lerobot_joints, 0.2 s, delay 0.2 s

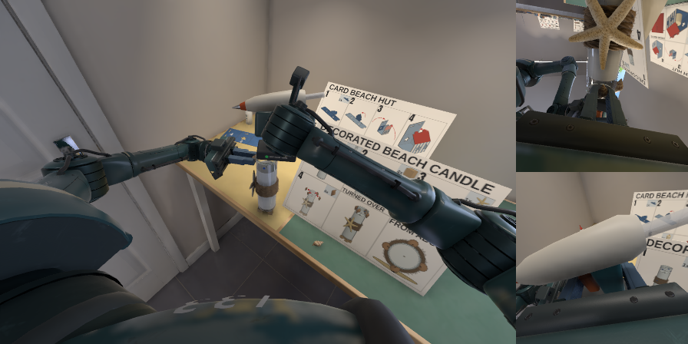R joints 71 -7 -73 90 11 -81 -116, 531 180 314, 84 32 -44, 36 -93 1, 56. L joints 48 54 -67 63 -5 82 61, 498 248 199, 8 -99 13, 99 9 12, 15. Torso joints 474. Base. Camera 104 36 567, 65 32 -69, 44 -90 0
{"right_j1.pos": 70.8, "right_j2.pos": -6.6, "right_j3.pos": -72.6, "right_j4.pos": 90.4, "right_j5.pos": 11.3, "right_j6.pos": -81.0, "right_j7.pos": -116.4, "right_grip.pos": 51, "left_j1.pos": 48.2, "left_j2.pos": 54.1, "left_j3.pos": -66.5, "left_j4.pos": 63.2, "left_j5.pos": -5.0, "left_j6.pos": 81.8, "left_j7.pos": 61.1, "left_grip.pos": 14, "t1.pos": 474.5, "forward.pos": 0.0, "left.pos": 0.0, "turn_left.pos": 0.0}

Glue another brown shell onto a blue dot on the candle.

{"right_j1.pos": 73.2, "right_j2.pos": -7.1, "right_j3.pos": -70.5, "right_j4.pos": 90.7, "right_j5.pos": 13.6, "right_j6.pos": -82.8, "right_j7.pos": -117.8, "right_grip.pos": 49, "left_j1.pos": 48.0, "left_j2.pos": 54.2, "left_j3.pos": -66.5, "left_j4.pos": 64.2, "left_j5.pos": -4.9, "left_j6.pos": 81.0, "left_j7.pos": 61.0, "left_grip.pos": 10, "t1.pos": 474.8, "forward.pos": 0.0, "left.pos": 0.0, "turn_left.pos": 0.0}
